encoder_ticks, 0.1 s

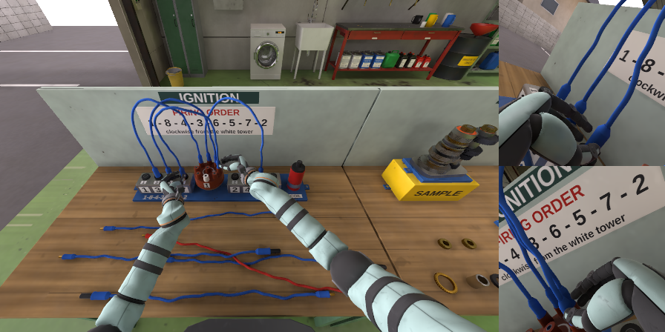R joints 43 5 -32 71 18 -23 99, 619 98 147, 26 93 -26, 96 -26 1, 12, tips 13 26 104, 18 51 106, 5 51 106. L joints 16 12 -11 92 -40 -47 161, 603 264 99, 94 -28 -20, -29 -96 0, 16, tips 13 -24 103, 18 -52 106, 0 -53 105. Torso joints 261. Base. Head 0 38. Camera 137 2 611, 71 0 -70, 0 -100 0
2543,2109,1684,2858,2257,1785,3171,12,13,26,104,18,51,106,5,51,106,2228,2186,1923,3093,1595,1512,3884,16,13,-24,103,18,-52,106,0,-53,105,261,0,0,2048,2049,2486

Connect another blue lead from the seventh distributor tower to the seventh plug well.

2512,2178,1674,2958,2309,1732,3181,24,13,19,104,18,59,106,5,59,106,2164,2201,1937,3187,1648,1514,3805,27,13,-17,104,18,-61,106,0,-61,106,261,0,0,2048,2049,2486
